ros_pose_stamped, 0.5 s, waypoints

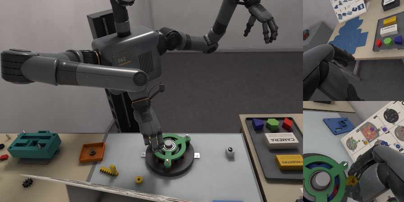R 473 -140 107, -1 0 -100, 96 -28 -1, 18, tips 17 30 123, 25 65 125, 6 65 124, -14 43 56. L 371 504 281, 0 0 -100, -100 0 0, 96, tips 17 13 122, 29 -106 123, 6 -107 125, -18 -107 121. Base. Camera 935 -371 663, -72 37 -58, 53 84 -12
right_pose: {position: {x: 0.4732, y: -0.1397, z: 0.1075}, orientation: {x: -0.800, y: -0.600, z: 0.003, w: 0.003}}
right_gripper: {position: 0.0183}
right_thumb: {thumb_x: 0.0166, thumb_y: 0.0304, thumb_z: 0.1229}
right_index: {index_x: 0.0252, index_y: 0.0653, index_z: 0.1246}
right_middle: {middle_x: 0.0056, middle_y: 0.0652, middle_z: 0.1243}
right_ring: {ring_x: -0.0135, ring_y: 0.0425, ring_z: 0.0562}
left_pose: {position: {x: 0.3706, y: 0.5037, z: 0.2809}, orientation: {x: 0.707, y: -0.707, z: 0.000, w: 0.000}}
left_gripper: {position: 0.0960}
left_thumb: {thumb_x: 0.0169, thumb_y: 0.0126, thumb_z: 0.1220}
left_index: {index_x: 0.0291, index_y: -0.1060, index_z: 0.1235}
left_middle: {middle_x: 0.0056, middle_y: -0.1069, middle_z: 0.1246}
left_ring: {ring_x: -0.0180, ring_y: -0.1070, ring_z: 0.1210}
base: {forward: 0.0000, left: 0.0000, turn_left: 0.000}

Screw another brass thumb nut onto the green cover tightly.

right_pose: {position: {x: 0.5368, y: -0.1400, z: 0.0973}, orientation: {x: -0.597, y: -0.802, z: -0.004, w: -0.002}}
right_gripper: {position: 0.0035}
right_thumb: {thumb_x: 0.0183, thumb_y: 0.0418, thumb_z: 0.1199}
right_index: {index_x: 0.0247, index_y: 0.0588, index_z: 0.1226}
right_middle: {middle_x: 0.0056, middle_y: 0.0596, middle_z: 0.1224}
right_ring: {ring_x: -0.0134, ring_y: 0.0424, ring_z: 0.0565}
left_pose: {position: {x: 0.3708, y: 0.5038, z: 0.2806}, orientation: {x: 0.707, y: -0.707, z: 0.000, w: 0.000}}
